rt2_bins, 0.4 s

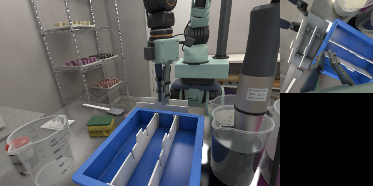R 501 -61 136, 0 -1 -100, 74 68 0, 15. Base. Camera 931 62 334, -84 -40 -37, -40 91 -9

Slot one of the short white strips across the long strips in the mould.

0 90 117 128 128 128 72 227 128 128 128
